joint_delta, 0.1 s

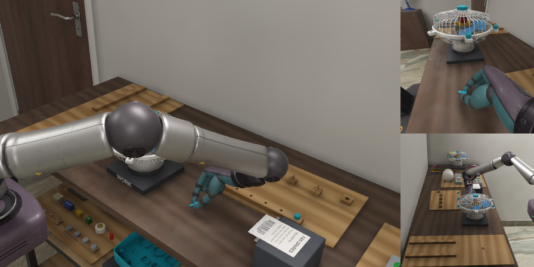R joints 56 70 32 54 4 96 -84, 462 -256 30, -50 28 -82, 49 87 0, 2, tips 15 35 125, 16 58 126, 7 45 63, -10 41 57, -22 41 51. Torso joints 635. Base. Camera -213 -782 751, 68 52 -52, 63 -78 3

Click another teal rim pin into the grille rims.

R504494502509501491497498t502514496i502488496m500500500r500502499l500501499
